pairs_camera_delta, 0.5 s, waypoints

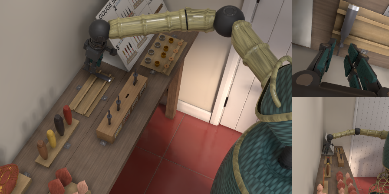R -224 -137 1835, -22 49 84, -43 73 -54, 30. Base. Camera 1497, 3 -58 -81

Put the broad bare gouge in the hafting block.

position x=-38 y=+8 z=+40 rotation rx=+0.1 ry=+0.0 rz=+0.0 | base forward=+0 left=+0 turn_left=+0.0
